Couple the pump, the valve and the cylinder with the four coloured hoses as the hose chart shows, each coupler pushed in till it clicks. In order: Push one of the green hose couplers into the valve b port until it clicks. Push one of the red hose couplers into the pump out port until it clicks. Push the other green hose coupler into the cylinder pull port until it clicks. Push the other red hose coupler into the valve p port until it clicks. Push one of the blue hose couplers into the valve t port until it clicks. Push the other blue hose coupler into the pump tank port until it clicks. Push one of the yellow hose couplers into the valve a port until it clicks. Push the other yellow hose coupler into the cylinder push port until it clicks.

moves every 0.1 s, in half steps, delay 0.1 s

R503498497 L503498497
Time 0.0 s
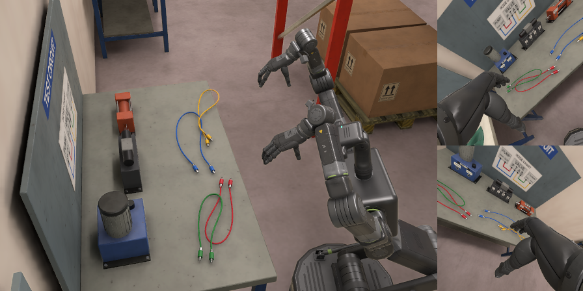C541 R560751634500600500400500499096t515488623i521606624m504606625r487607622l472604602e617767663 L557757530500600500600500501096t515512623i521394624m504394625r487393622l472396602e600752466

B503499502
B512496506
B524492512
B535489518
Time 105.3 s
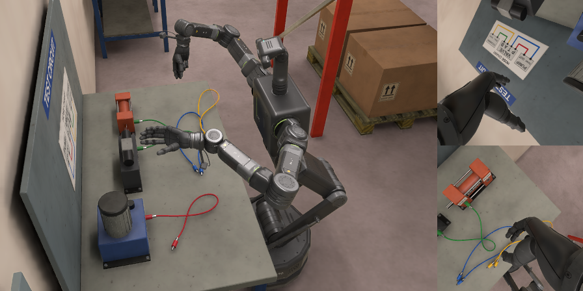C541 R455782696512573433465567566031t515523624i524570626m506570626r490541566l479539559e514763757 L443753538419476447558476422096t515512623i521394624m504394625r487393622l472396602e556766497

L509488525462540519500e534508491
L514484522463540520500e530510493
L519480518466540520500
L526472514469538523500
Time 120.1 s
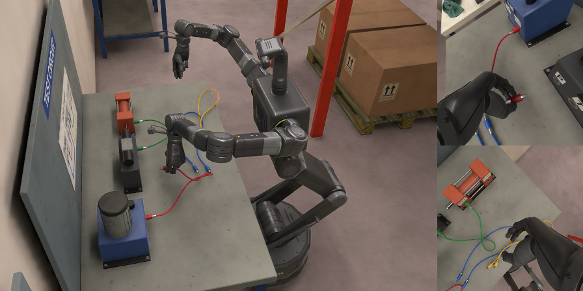C541 R455782696512573433465567566031t515523624i524570626m506570626r490541566l479539559e514763757 L447830587474594524474469592011t514468624i524442625m505442625r489457556l478458550e504758542

L445522485501488496500t506485495i498508497m500509496
L449514486500490497500t506483494i498509497
L457506489500494497500t506481493i498510496m500510495
L469502492t505479492i498511496
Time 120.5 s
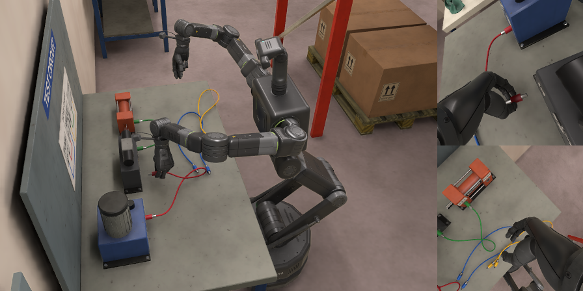C541 R455782696512573433465567566031t515523624i524570626m506570626r490541566l479539559e514763757 L435834584476594523466470589011t515468624i524441625m506443625r489457556l478458550e499764549

L479500493t505486496i498508498m500507497
L490496496
Lt504486496i498508497
Lt504485495m499508496
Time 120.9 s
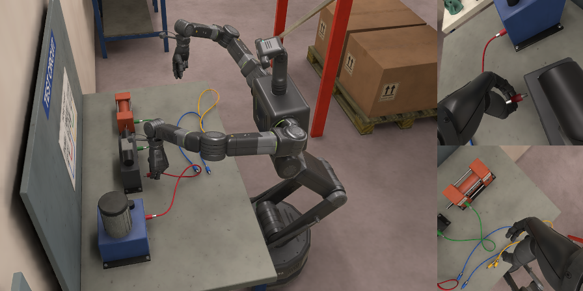C541 R455782696512573433465567566031t515523624i524570626m506570626r490541566l479539559e514763757 L431834583477595523465470589011t516468624i524441626m507443625r489457556l478458550e498766553

Lt504482494i498510496
L501498499500500503500t504479492i498511496m499510495
L499500496500504508500
L496500496499508513500
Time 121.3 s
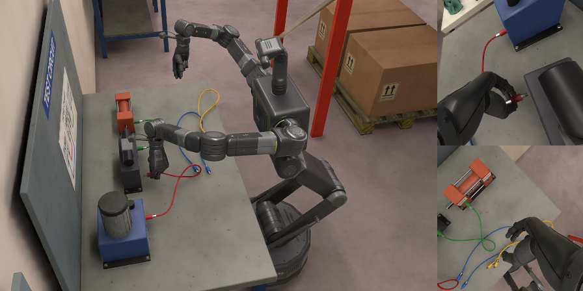C541 R455782696512573432465567566031t515523624i524570626m506570626r490541566l479539559e514763757 L431834583476594523466470589011t515468624i523441625m506443625r489457556l478458550e498766552

L496498496499506510500t504480493
L494496497499502504500
L493496496
L491498497
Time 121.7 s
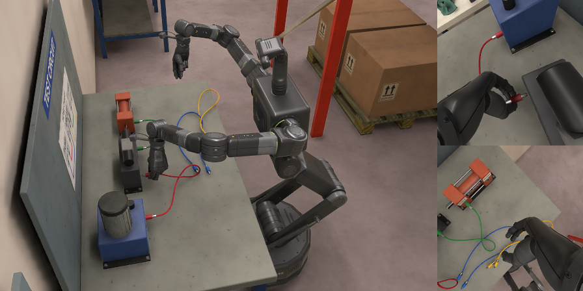C541 R455782696512573433465567566031t515523624i524570626m506570626r490541566l479539559e514763757 L429834582471593523471469591011t515468624i524441626m506443625r489457556l478458550e498765551

L490498496t503486496i499508497m499507497
L491498497
L493498496t505484495i498509497m500508497
Lt506481493i498510496m500509496
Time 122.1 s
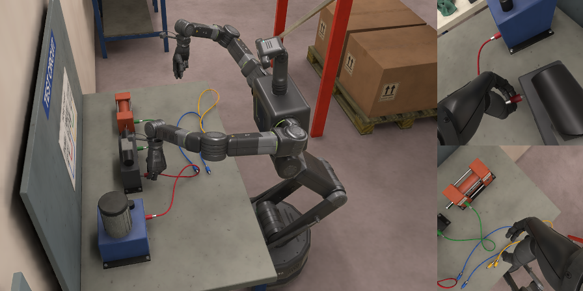C541 R456782696512573432465567566031t515523624i524570626m506570626r490541566l479539559e514763757 L428834582472593523471469591011t514468624i524442625m506443625r489457556l478458550e498766552

Lt506479492
hold
L494498497
L491498497t506480493i498511496m499510495
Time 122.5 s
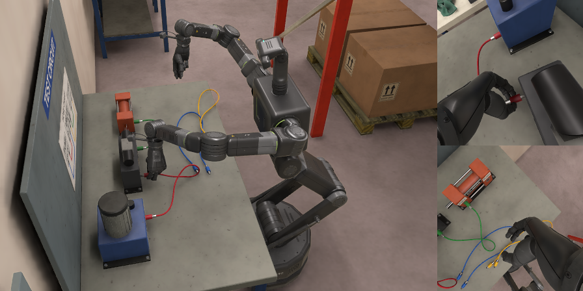C541 R455782696512573432465567566031t515523624i524570626m506570626r490541566l479539559e514763757 L428834582472593523471469591011t514468624i523441625m506443625r489457556l478458550e498766552

L487498496
hold
L489500494500500503500
hold
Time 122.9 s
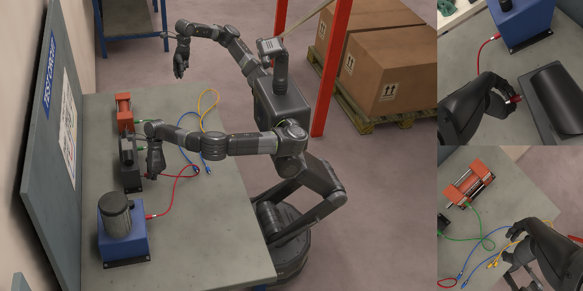C541 R456782696512573432465567566031t515523624i524570626m506570626r490541566l479539559e514763757 L428834582472593523471469591011t513468624i523441625m505443625r489457556l478458550e498766553

hold
L500500497
L508498500
L517500503
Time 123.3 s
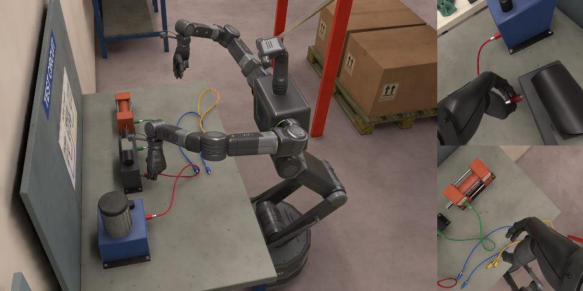C541 R455782696512573432465567566031t515523624i524570626m506570626r490541566l479539559e514763757 L428834582471593523471469591011t514468624i523441625m505443625r489457556l478458550e498766552

L523498503
L518496501
hold
hold
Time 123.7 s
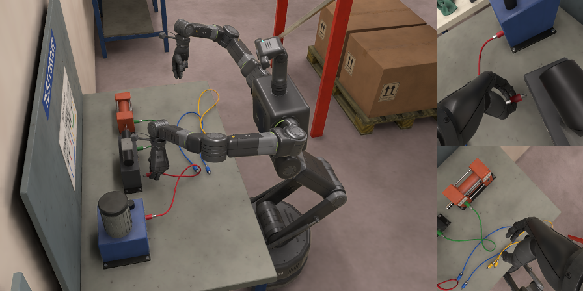C541 R455782696512573432465567566031t515523624i524570626m506570626r490541566l479539559e513763757 L431834583471593523472469591011t514468624i523441625m505443625r489457556l478458550e499765550

hold
L497498500
L493496499
L493496499
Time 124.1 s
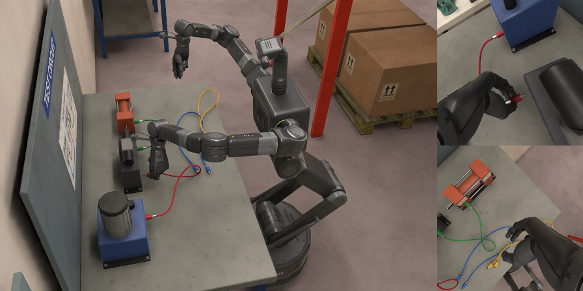C541 R455782696512573432465567566031t515523624i524570626m506570626r490541566l479539559e514763757 L430834583471593523472469591011t514468624i523441625m505443625r489457556l478458550e499765550

L494496497t505486496i499508498m500506498
L494496497
L491496497t505484495i499509497m500507497
L490498496t504486496m500507497
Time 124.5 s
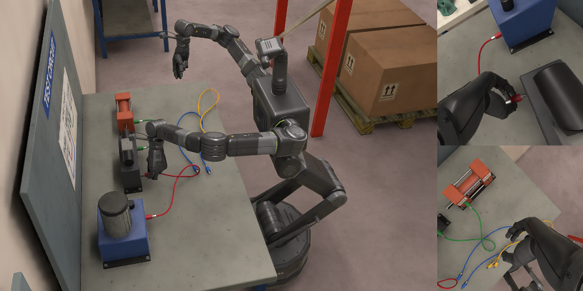C541 R455782696512573433465567566031t515523624i524570626m506570626r490541566l479539559e514763757 L428834582471593523471469591011t515468624i523441626m506443625r489457556l478458550e498765551

L491498497
L493498496t505483495
Lt506481494i498509497m500509496
Lt506479492i498510496m500510495
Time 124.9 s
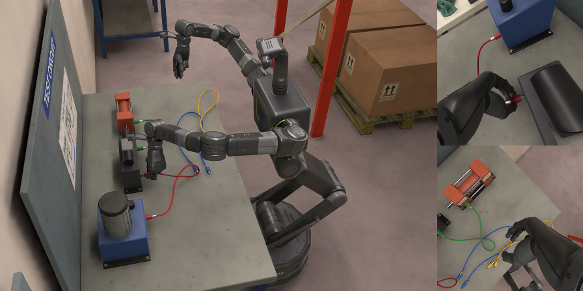C541 R456782696512573432465567566031t515523624i524570626m506570626r490541566l479539559e514763757 L428834582472593523471469591011t514468624i524442625m506443625r489457556l478458550e498766553

hold
L493498496
L490498496t506480493
L487498496
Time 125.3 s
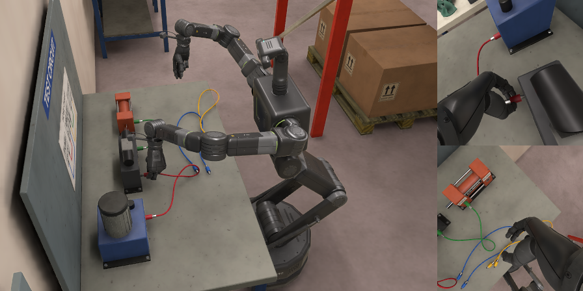C541 R456782696512573432465567566031t515523624i524570626m506570626r490541566l479539559e514763757 L428834582472593523471469591011t514468624i523442625m506443625r489457556l478458550e498766553

hold
L487500496
hold
hold
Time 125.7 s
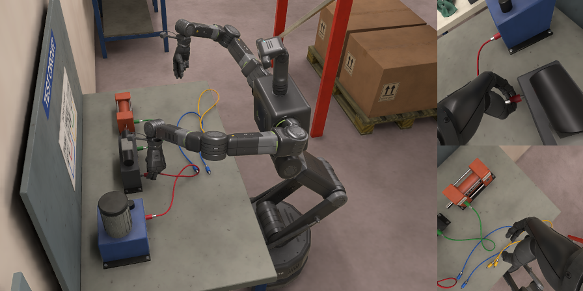C541 R456782696512573432465567566031t515523624i524570626m506570626r490541566l479539559e514763757 L428834582472593523471469591011t514468624i523442625m506443625r489457556l478458550e497766553

L497498497
L506498500
L514500503
L520500503
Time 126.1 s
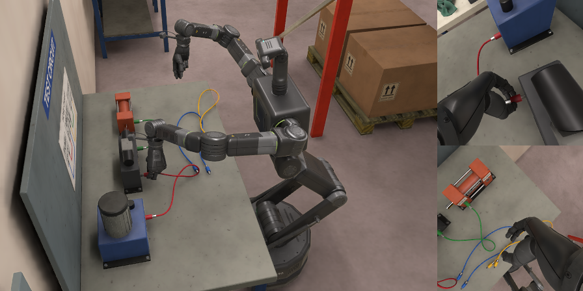C541 R455782696512573432465567566031t515523624i524570626m506570626r490541566l479539559e514763757 L428834582471593523471469591011t515468624i523441625m507443625r489457556l478458550e498766552

L518496501
hold
hold
hold
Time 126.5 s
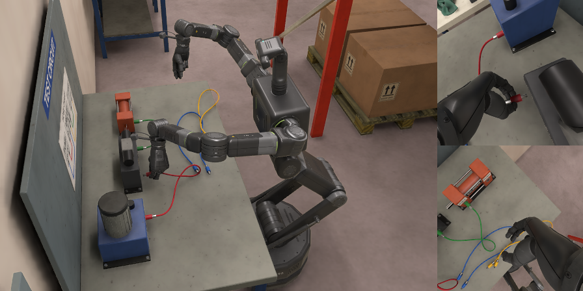C541 R455782696512573432465567566031t515523624i524570626m506570626r490541566l479539559e514763757 L430834583471593523472469591011t515468624i523441625m507443625r489457556l478458550e499765550

L499498499499496507500
L499498499497492511500
L497496497497494509500
L496498496
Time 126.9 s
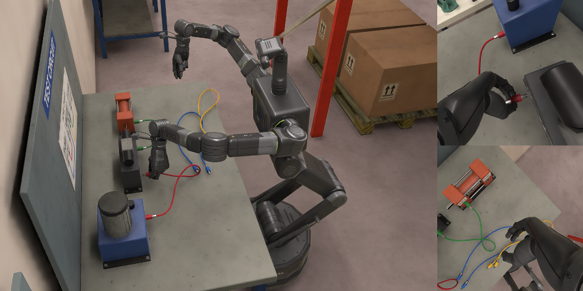C541 R455782696512573432465567566031t515523624i524570626m506570626r490541566l479539559e514763757 L430834583467592521470469590011t515468624i523441625m507443625r489457556l478458550e499764550

L493498496
L491498497t504483494i498509497m499508497
L491498497t504485495i499508497m499507497
L491498497
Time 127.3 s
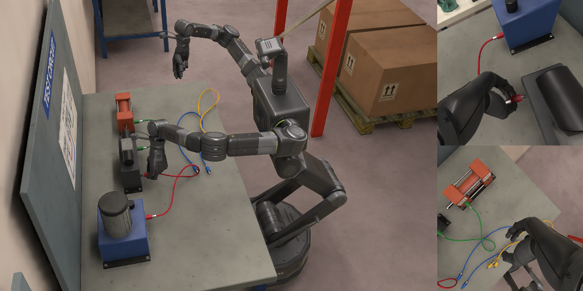C541 R455782696512573433465567566031t515523624i524570626m506570626r490541566l479539559e514763757 L428834582465592520470469590011t515468624i523441625m506443625r489457556l478458550e498765551

Lt504486496
Lt504484495i498509497m500508496
Lt505482494i498510497m500509496
Lt505479492i498511496m499510495
L499498499500500503500t505475490i498513495m499512494l501500501
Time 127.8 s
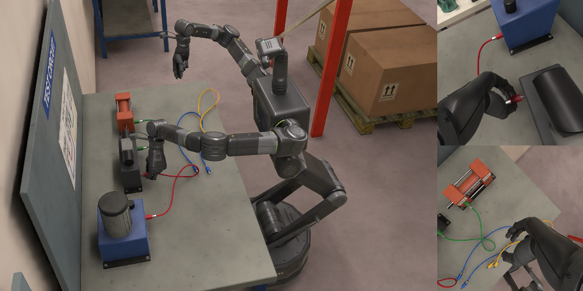C541 R455782696512573432465567566031t515523624i524570626m506570626r490541566l479539559e514763757 L427834582466592520470469590011t515468624i523441625m507443625r489457556l478458550e498765552

L494500497499500510500t507463481i497520491m498518490
L493502496497500514500t508460479i496521490m499520489
L486502500i495522490
L480498506t507460478
